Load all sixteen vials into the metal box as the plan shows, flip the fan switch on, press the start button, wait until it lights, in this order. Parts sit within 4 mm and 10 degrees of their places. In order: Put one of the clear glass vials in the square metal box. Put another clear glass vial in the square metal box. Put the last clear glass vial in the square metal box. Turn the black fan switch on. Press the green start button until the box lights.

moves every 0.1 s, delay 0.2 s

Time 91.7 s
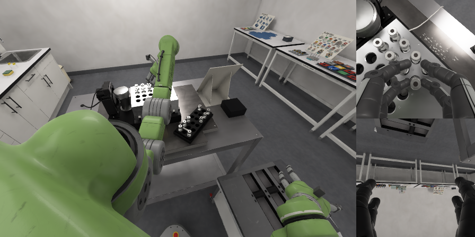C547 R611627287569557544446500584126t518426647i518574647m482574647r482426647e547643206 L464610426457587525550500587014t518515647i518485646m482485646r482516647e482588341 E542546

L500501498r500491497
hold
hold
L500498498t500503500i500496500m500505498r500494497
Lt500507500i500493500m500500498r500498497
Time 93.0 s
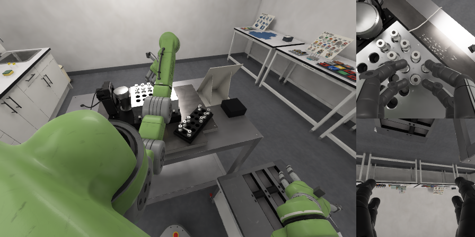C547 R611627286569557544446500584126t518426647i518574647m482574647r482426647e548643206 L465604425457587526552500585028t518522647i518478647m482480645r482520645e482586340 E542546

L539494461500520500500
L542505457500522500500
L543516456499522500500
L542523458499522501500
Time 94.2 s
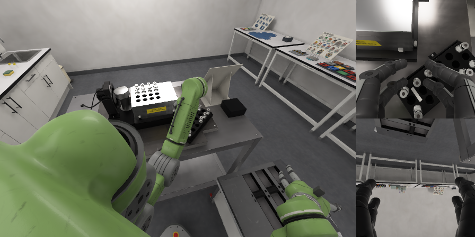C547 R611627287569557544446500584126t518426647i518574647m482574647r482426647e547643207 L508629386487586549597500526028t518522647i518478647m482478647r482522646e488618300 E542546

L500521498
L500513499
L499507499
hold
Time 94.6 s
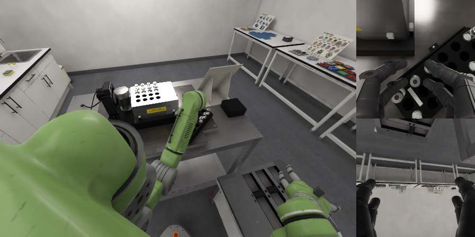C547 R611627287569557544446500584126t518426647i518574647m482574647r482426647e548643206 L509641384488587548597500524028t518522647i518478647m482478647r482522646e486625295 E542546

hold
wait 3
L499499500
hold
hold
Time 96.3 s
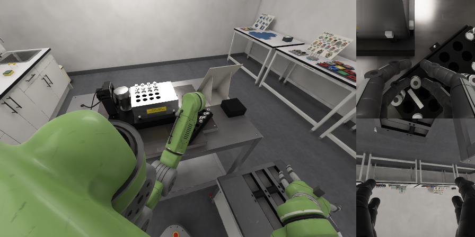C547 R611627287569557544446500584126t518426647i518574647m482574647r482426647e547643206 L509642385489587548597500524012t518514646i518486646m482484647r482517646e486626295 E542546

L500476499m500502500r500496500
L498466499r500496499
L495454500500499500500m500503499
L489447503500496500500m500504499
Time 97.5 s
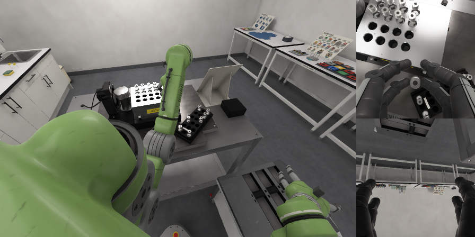C547 R611627287569557544446500584126t518426647i518574647m482574647r482426647e547643206 L484602394475587543587500550014t518515647i518485647m482484647r482516647e484599312 E542546

L442498520501480501500
L446503518501482500500r500495499
L453506516501484500500
L463507512501487501500m500506498r500494499
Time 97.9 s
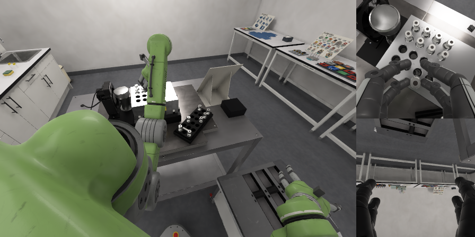C547 R611627287569557544446500584126t518426647i518574647m482574647r482426647e548644207 L460599402464587534569500573014t518515647i518485647m482484647r482516647e477593321 E542546

L473507509501491501500r500494498
L483507505501494501500
L490507502501496501500r500493498
L495506500m500507498
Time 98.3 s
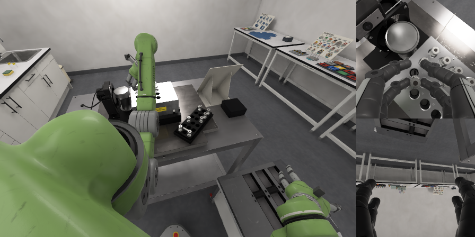C547 R611627287569557544446500584126t518426647i518574647m482574647r482426647e548644206 L443602408458587526553500585014t518515647i518485647m482484647r482516647e471592329 E542546

Lr500493498
hold
Lm500507497
hold
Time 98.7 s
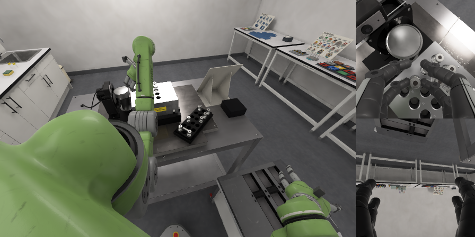C547 R611627287569557544446500584126t518426647i518574647m482574647r482426647e548644206 L440605409456586525550500587014t518515647i518485647m482484647r482516647e470594330 E542546

Lm500508497r500493497
hold
L501499498
Lr500492497
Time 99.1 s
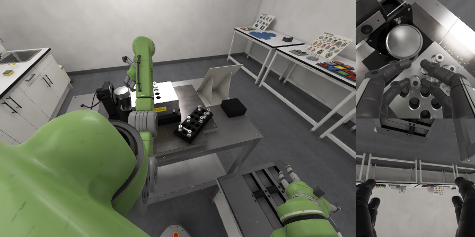C547 R611627287569557544446500584126t518426647i518574647m482574647r482426647e548644206 L440605409456586525550500587014t518515647i518485647m482484647r482516647e470594330 E542546

L501498497
hold
L500499498
hold
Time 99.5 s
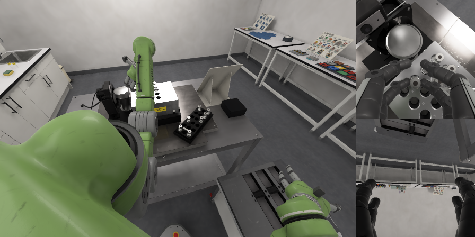C547 R611627287569557544446500584126t518426647i518574647m482574647r482426647e548644206 L440605409456586525550500587014t518515647i518485647m482484647r482516646e470594330 E542546

hold
Lm500509498
L500502499m500509498
L500507499m500509497r500491498
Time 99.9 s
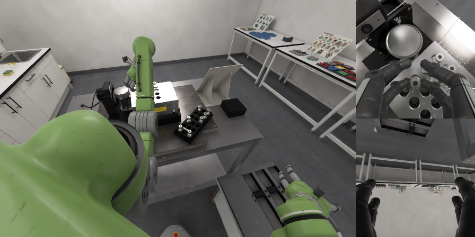C547 R611627287569557544446500584126t518426647i518574647m482574647r482426647e548644206 L440605409456586525550500587014t518515647i518485647m482484647r482516646e470594330 E542546

L499511498
L500512498
L500512498r500491497
L500510498
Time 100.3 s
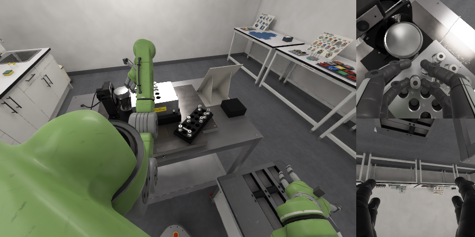C547 R611627287569557544446500584126t518426647i518574647m482574647r482426647e548644206 L440608409456586525550500587014t518515647i518485647m482485647r482516647e470596329 E542546

L500504498
Lm500509496r500490496
hold
hold
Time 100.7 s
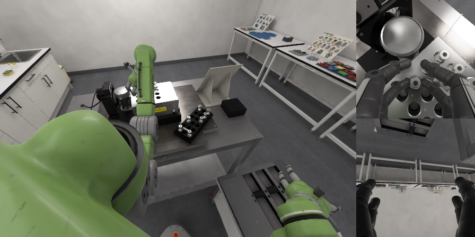C547 R611627287569557544446500584126t518426647i518574647m482574647r482426647e548644206 L440612409456586525550500587014t518515647i518485647m482485647r482516647e470599328 E542546

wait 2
Lt500506500i500494500m500504497r500497497
L500498499t500507500i500493500m500501497r500499497
Lm500500497r500500497
L500497498m500499498r500501498
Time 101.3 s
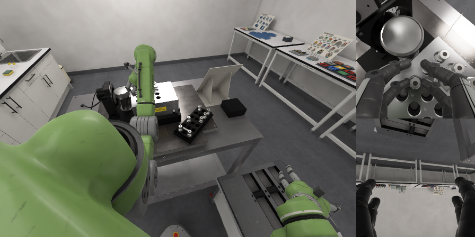C547 R611627287569557544446500584126t518426647i518574647m482574647r482426647e548644206 L440612409456586525550500587015t518516647i518484647m482484646r482515647e470599328 E542546

L500492498m500499500r500502500
L501485498m500498501r500503501
L508476496500502500500m500497502r500503502
L518472494500504500500m500497502r500504502
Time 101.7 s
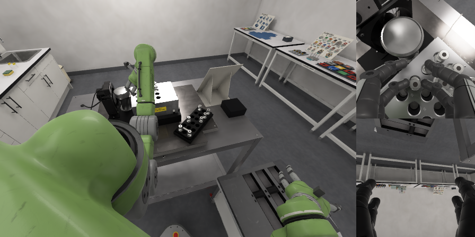C547 R611627287569557544446500584126t518426647i518574647m482574647r482426647e548644206 L440611410456586525550500587027t518522647i518478647m482482644r482517644e470598329 E542546

L535475491500508500500m500497502
L550481489500511500500m500498501
L559490487500513500500
L562497486500514500500
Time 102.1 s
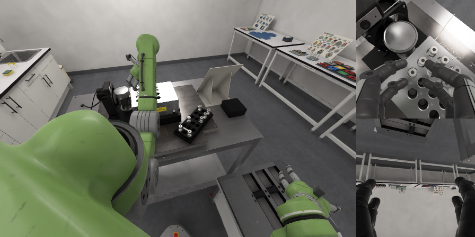C547 R611627287569557544446500584126t518426647i518574647m482574647r482426647e548644206 L448601408458586528555500583028t518522647i518478647m482479646r482521646e474592328 E542546

L563504486499515499500e523503483
L562508487499515499500e522505484
L561512487500514500500e522508485
L561515486500514500500
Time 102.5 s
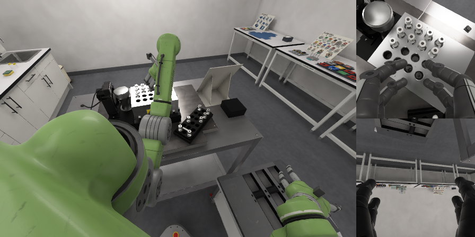C547 R611627287569557544447500585126t518426647i518574647m482574647r482426647e547644207 L473599404464586536571500570028t518522647i518478647m482478647r482522646e483592321 E542546

L560518487500514499500
L559522487499514499500
L557526487499514500500
L555530488500513499500
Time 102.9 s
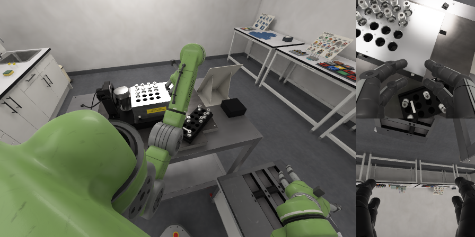C547 R611627287569557544447500584126t518426647i518574647m482574647r482426647e548644207 L499605399473586543584500554028t518522647i518478647m482478647r482522646e492597315 E542546

L550535489500512499500
L545540489500511499500
L535543491500509499500
L524543494500506499500
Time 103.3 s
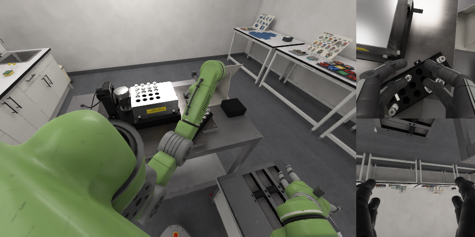C547 R611627287569557544446500584126t518426647i518574647m482574647r482426647e547644207 L523618395481587546593501538028t518522647i518478647m482478647r482522646e499605311 E542546

L512537497
L503529498501501499500
L499521499
L499514499
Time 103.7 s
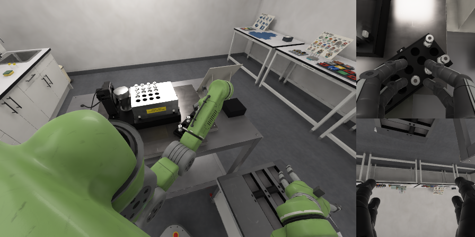C547 R611627287569557544446500584126t518426647i518574647m482574647r482426647e547644207 L534636392485587547596501529028t518522647i518478647m482478647r482522646e501615307 E542546

L499505499
hold
hold
L499500499
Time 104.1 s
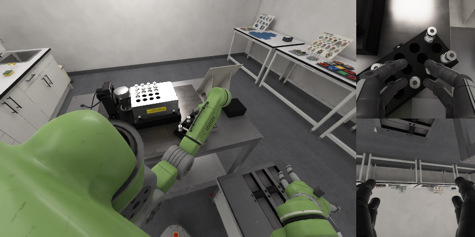C547 R611627287569557544446500584126t518426647i518574647m482574647r482426647e547644207 L534642392486587548596500529028t518522647i518478647m482478647r482522646e500619306 E542546

hold
Lt500494500i500506500m500505500r500495500
hold
Lt500494500i500506500m500505500
Lt500498499i500503499m500502499
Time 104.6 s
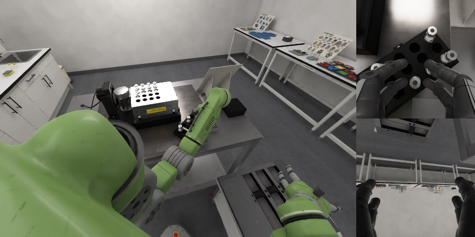C547 R611627287569557544446500584126t518426647i518574647m482574647r482426647e547644207 L534643392486587548596500529026t518521647i518479647m482479647r482521646e500619306 E542546

Lt500495498i500506498m500506498r500495498
Lt500499500i500501500m500503500r500497500
L499496499
L499490499t500502501
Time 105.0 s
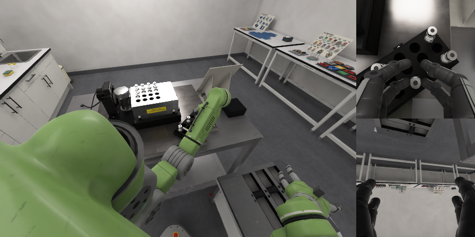C547 R611627287569557544446500584126t518426647i518574647m482574647r482426647e547644207 L534643392486587548596500529013t518515646i518485646m482483646r482517646e500619306 E542546

L500483499m500503500r500497500
L500476499r500496499
L498465499m500504499
L494454500500499500500r500496499
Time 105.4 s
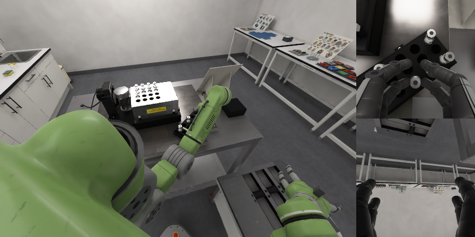C547 R611627287569557544446500584126t518426647i518574647m482574647r482426647e547644207 L534639392486587548596500529013t518515647i518486647m482483647r482517647e501617306 E542546

L486448502500497500500r500496499
L475447505500494500500m500504498r500495499
L464452508499490501500m500505498
L455460510499488501500
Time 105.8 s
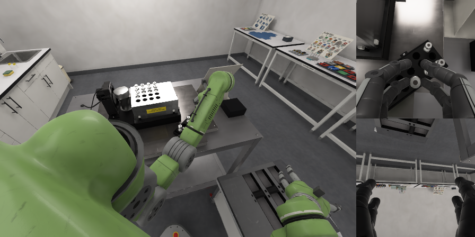C547 R611627287569557544446500584126t518426647i518574647m482574647r482426647e547644207 L531622393485586548595499530013t518515647i518486647m482484648r482517647e502608310 E542546

L448469512500487500500r500495498
L444476513500486500500m500505498r500494498
L442482513500485500500
L441487513500484501500r500494498
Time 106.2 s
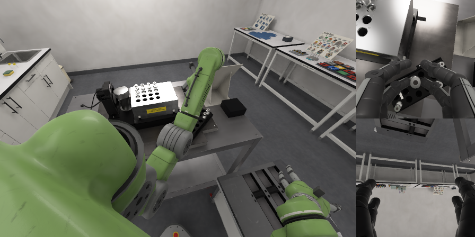C547 R611627287569557544446500584126t518426647i518574647m482574647r482426647e547644207 L514605397478587545589500545014t518515647i518486647m482484647r482516648e497596315 E542546

L440492513500484501500
L440495513500484501500m500506498r500494497
L440499513501484500500
L441501513501485500500r500494497
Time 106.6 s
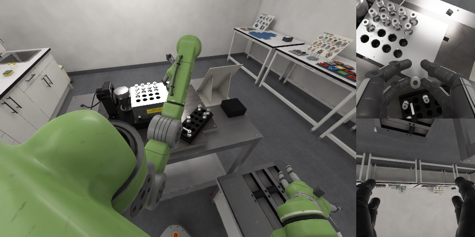C547 R611627287569557544446500584126t518426647i518574647m482574647r482426647e548644207 L488599403468587538577500564014t518515647i518486647m482484647r482516647e489590320 E542546

L445503511501486501500r500493498
L452505509500487501500
L462506507501490501500m500507498r500493498
L472506505501493500500
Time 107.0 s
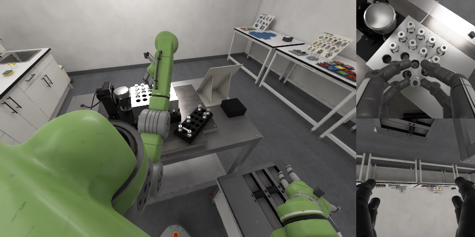C547 R611627287569557544446500584126t518426647i518574647m482574647r482426647e548644206 L464600409461587530561500579014t518515647i518486647m482484647r482516646e480589326 E542546

L481506503501495500500
L488506501
L494505499500499501500
L498502498500499501500
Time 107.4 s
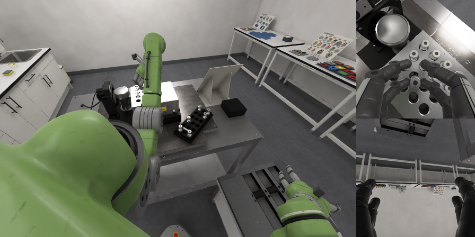C547 R611627287569557544446500584126t518426647i518574647m482574647r482426647e548644206 L450603412457587525551500586014t518515647i518486647m482484647r482516647e475590330 E542546

Lm500508498
Lm500508497r500492497
hold
L501500498m500508497
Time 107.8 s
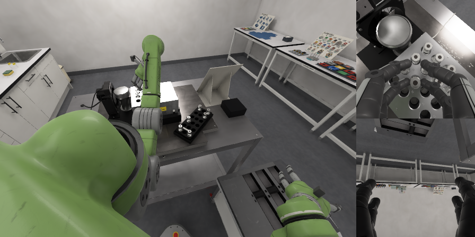C547 R611627287569557544446500584126t518426647i518574647m482574647r482426647e548644206 L449605412456587525550500587014t518515647i518486647m482484647r482516647e474591331 E542546

L501504498m500508497
L501508498
L501512498
L500513498r500491497
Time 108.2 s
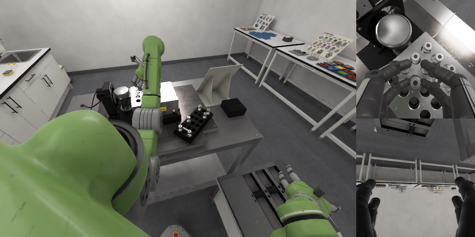C547 R611627287569557544446500584126t518426647i518574647m482574647r482426647e548644206 L449606412456587525550500587014t518515647i518486647m482484647r482516647e474591330 E542546

L500511498m500509497
L500507498
hold
hold
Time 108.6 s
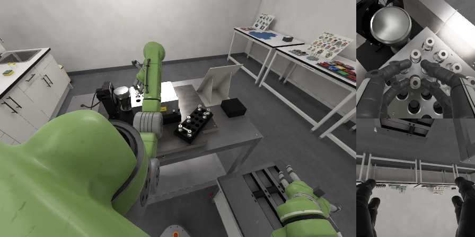C547 R611627287569557544446500584126t518426647i518574647m482574647r482426647e548644206 L449611412456587525550500587014t518515647i518486647m482484647r482516647e474595330 E542546

hold
L500498498t500505500i500494500m500503498r500497498
Lt500507500i500493500m500500498r500499498
L500497498m500499498r500500498
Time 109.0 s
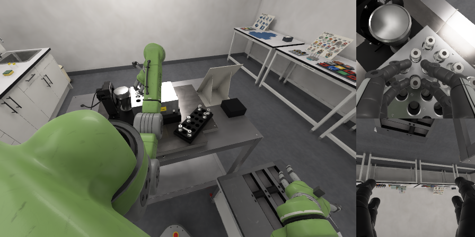C547 R611627287569557544446500584126t518426647i518574647m482574647r482426647e548644206 L449612412456587525550500587014t518515647i518485647m482484647r482516647e475596329 E542546

L500497498i500496500m500499498r500501498
L500492498m500498499r500502499
L501485497m500498500r500503500
L507476494501502501500m500497501r500504501
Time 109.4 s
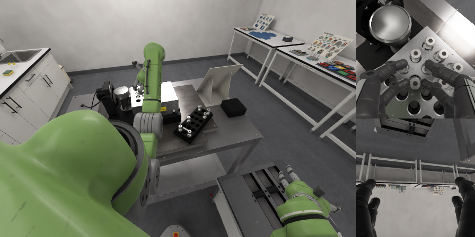C547 R611627287569557544446500584126t518426647i518574647m482574647r482426647e548644206 L449611412456587525550501587027t518522647i518479647m482482645r482517645e475596329 E542546

L515471488502505502500m500497502r500504502
L528474477503509504500
L541481468504513506500m500498501
L549492463504516506500
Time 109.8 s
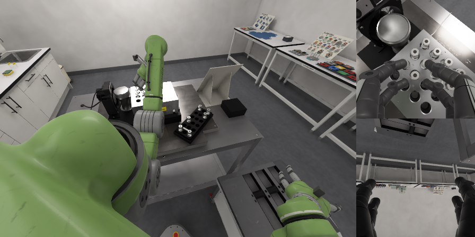C547 R611627287569557544446500584126t518426647i518574647m482574647r482426647e548644206 L453601409456585529554500584028t518522647i518478647m482479646r482521646e476592328 E542546

Re500499501 L552500461504517505500e518524462
Re500498500 L551508461502517503500e515527465
Re500498500 L550514462500517501500e512526467
L549519463499516500500
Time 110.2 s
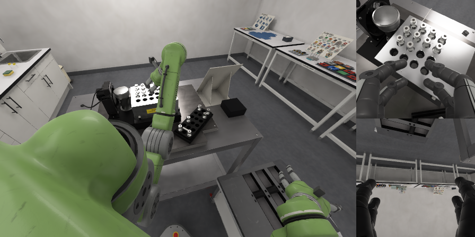C547 R611627287569557544447500585126t518426647i518574647m482574647r482426647e547643207 L474598395458579545572499569028t518522647i518478647m482478646r482522647e483598313 E542546

L548524464497516499500
L547529466495516498500
L545534467494515497500
L541540470493514497500
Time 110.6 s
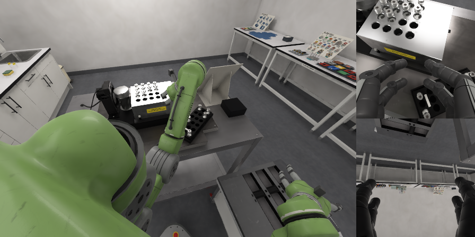C547 R611626287569557544447500584126t518426647i518574647m482574647r482426647e548642206 L495606380470580553587500550028t518522647i518478647m482478647r482522647e487608299 E542546

L535546474493512497500
L526548481494509497500
L517547487495506498500
L509539492497504499500
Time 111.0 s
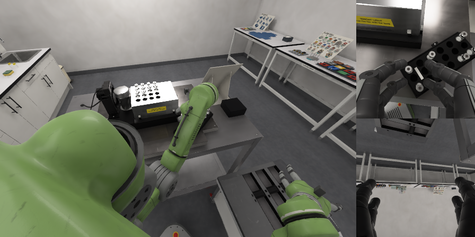C547 R611626287569557544446500584126t518426647i518574647m482574647r482426647e547642207 L512624369483585550595500533028t518522647i518478647m482478647r482522647e487617290 E542546

L503530496
L500520498
L500513499
L500506499
